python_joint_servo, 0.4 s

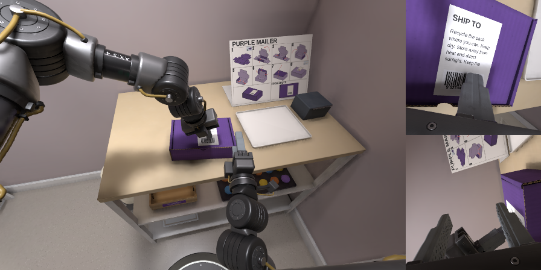R joints -4 -1 -54 139 66 -20 -134, 455 -133 991, 100 -9 0, 0 -1 -100, 60. L joints 107 3 -117 98 -43 -3 8, 542 -53 938, 25 -34 -91, -1 -94 34, 0. Torso joints 715. Base. Head -4 49. Camera 128 -5 1409, 66 -4 -75, -7 -100 0
right.servo_j([-0.065, -0.015, -0.940, 2.424, 1.144, -0.354, -2.346])
right.gripper.move(0.060)
left.servo_j([1.868, 0.047, -2.044, 1.710, -0.758, -0.056, 0.147])
left.gripper.move(0.000)
torso.move(0.715)
base.move(0.000, 0.000, 0.000)
head.move(-0.065, 0.849)

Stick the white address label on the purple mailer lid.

right.servo_j([-0.064, -0.015, -0.939, 2.422, 1.144, -0.355, -2.344])
left.servo_j([1.842, 0.043, -2.054, 1.702, -0.749, -0.074, 0.136])
